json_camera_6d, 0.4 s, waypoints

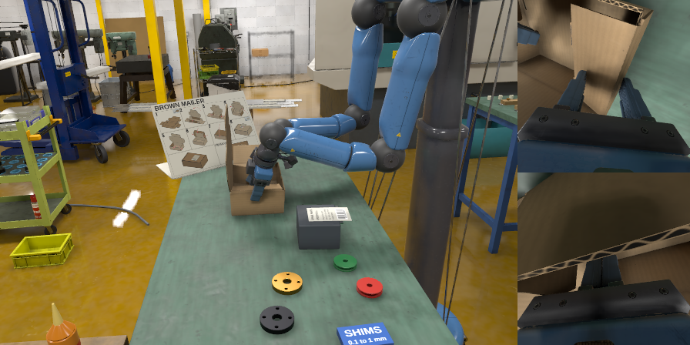R -28 23 1485, -48 76 44, -21 39 -90, 6. L -11 54 1272, -23 69 69, 5 71 -70, 53. Base. Camera 616, -4 -92 -38
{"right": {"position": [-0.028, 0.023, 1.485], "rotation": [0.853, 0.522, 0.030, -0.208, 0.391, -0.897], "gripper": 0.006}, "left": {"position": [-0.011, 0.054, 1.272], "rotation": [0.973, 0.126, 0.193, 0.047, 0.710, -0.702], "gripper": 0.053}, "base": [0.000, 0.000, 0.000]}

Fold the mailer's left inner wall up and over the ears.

{"right": {"position": [-0.028, 0.027, 1.486], "rotation": [0.852, 0.523, 0.030, -0.203, 0.382, -0.902], "gripper": 0.000}, "left": {"position": [-0.011, 0.072, 1.282], "rotation": [0.960, 0.237, 0.150, 0.037, 0.425, -0.904], "gripper": 0.043}, "base": [0.000, 0.000, 0.000]}
